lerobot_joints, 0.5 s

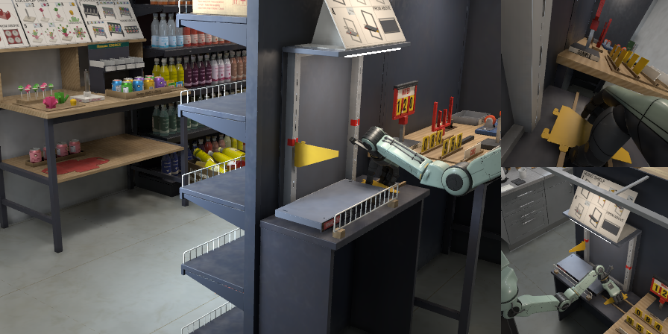R joints -71 47 62 -42 -98 92, 449 630 23, 15 21 -97, 89 -46 4, 60, tips 19 13 149, 27 94 150, 5 90 150, -16 86 146. Torso joints 389. Base. Camera -1874 183 755, 88 37 -28, 39 -92 1
{"j1.pos": -70.9, "j2.pos": 47.3, "j3.pos": 62.2, "j4.pos": -41.6, "j5.pos": -98.3, "j6.pos": 92.4, "grip.pos": 52, "thumb_x.pos": 19.5, "thumb_y.pos": 12.8, "thumb_z.pos": 148.9, "index_x.pos": 27.1, "index_y.pos": 94.0, "index_z.pos": 149.6, "middle_x.pos": 4.8, "middle_y.pos": 90.4, "middle_z.pos": 150.0, "ring_x.pos": -15.7, "ring_y.pos": 86.5, "ring_z.pos": 145.5, "t1.pos": 389.3, "forward.pos": 0.0, "left.pos": 0.0, "turn_left.pos": 0.0}

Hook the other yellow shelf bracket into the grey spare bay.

{"j1.pos": -70.8, "j2.pos": 48.0, "j3.pos": 63.6, "j4.pos": -41.7, "j5.pos": -99.9, "j6.pos": 90.9, "grip.pos": 55, "thumb_x.pos": 19.5, "thumb_y.pos": 11.8, "thumb_z.pos": 148.9, "index_x.pos": 27.1, "index_y.pos": 96.3, "index_z.pos": 149.7, "middle_x.pos": 4.8, "middle_y.pos": 92.9, "middle_z.pos": 150.3, "ring_x.pos": -15.7, "ring_y.pos": 88.6, "ring_z.pos": 145.5, "t1.pos": 389.3, "forward.pos": 0.0, "left.pos": 0.0, "turn_left.pos": 0.0}
